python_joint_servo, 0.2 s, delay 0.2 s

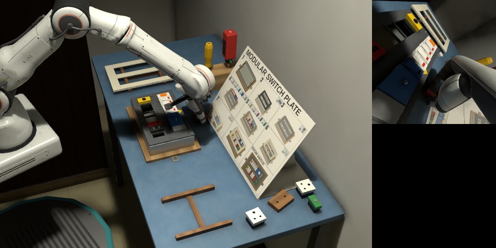R joints 33 42 89 33 65 -159, 660 -227 24, 27 -11 -96, 33 94 -1, 15, tips 22 41 177, 22 90 179, 10 64 89, -15 60 80, -31 59 72. Torso joints 496. Base. Camera -160 -1231 1155, 45 59 -67, 79 -61 -1
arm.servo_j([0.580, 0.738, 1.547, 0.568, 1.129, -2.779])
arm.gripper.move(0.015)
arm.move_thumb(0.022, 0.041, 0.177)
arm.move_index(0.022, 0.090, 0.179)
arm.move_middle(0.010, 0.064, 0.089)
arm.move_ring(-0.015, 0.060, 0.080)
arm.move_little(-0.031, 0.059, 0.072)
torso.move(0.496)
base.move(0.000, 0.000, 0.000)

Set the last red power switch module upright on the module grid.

arm.servo_j([0.580, 0.706, 1.548, 0.544, 1.152, -2.759])
arm.gripper.move(0.001)
arm.move_thumb(0.023, 0.049, 0.175)
arm.move_index(0.022, 0.083, 0.177)
arm.move_middle(0.009, 0.064, 0.089)
arm.move_ring(-0.015, 0.061, 0.080)
arm.move_little(-0.030, 0.059, 0.073)
